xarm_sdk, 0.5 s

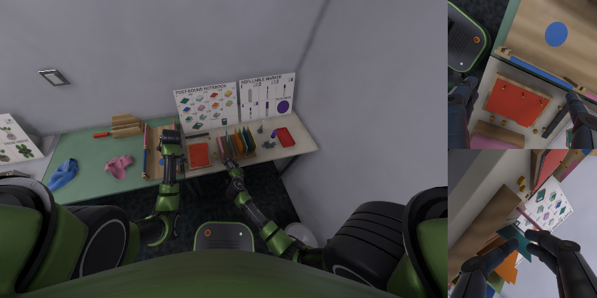R 520 -22 846, 92 34 -20, -12 73 67, 8, tips 0 -13 145, 12 12 146, -12 12 146. L 532 279 901, 0 0 -100, 82 57 0, 126, tips 0 75 145, 12 -74 147, -12 -74 147. Base. Head 2 58. Camera 101 2 1648, 52 1 -85, 3 -100 0
right.set_servo_cartesian([520.1, -22.5, 846.1, 106.5, 45.7, 122.0])
right.set_gripper_position(54)
right.move_thumb(0.0, -13.0, 144.8)
right.move_index(11.5, 11.9, 146.2)
right.move_middle(-11.5, 12.3, 146.3)
left.set_servo_cartesian([531.8, 278.9, 901.0, 179.9, 0.1, 125.0])
left.set_gripper_position(850)
left.move_thumb(0.0, 75.2, 145.4)
left.move_index(11.5, -74.1, 146.5)
left.move_middle(-11.5, -74.1, 146.5)
base.move(0.0, 0.0, 0.0)
head.move(1.5, 58.3)

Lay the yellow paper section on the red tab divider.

right.set_servo_cartesian([551.5, -154.9, 868.8, 138.3, 76.0, 153.0])
right.set_gripper_position(53)
right.move_thumb(0.0, -12.6, 144.8)
right.move_index(11.5, 12.0, 146.2)
right.move_middle(-11.5, 12.5, 146.2)
left.set_servo_cartesian([531.8, 278.9, 901.0, 179.9, 0.0, 125.0])
base.move(-0.1, 0.1, 0.0)
